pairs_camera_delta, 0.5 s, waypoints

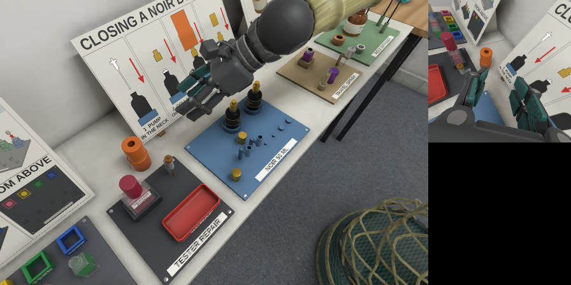R -52 -92 512, -72 41 56, -4 -83 56, 54. Base. Camera 524, -2 -56 -83

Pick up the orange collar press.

position x=-12 y=+4 z=-1 rotation rx=+0.1 ry=-0.2 rz=+0.4 | base forward=+0 left=+0 turn_left=+0.0
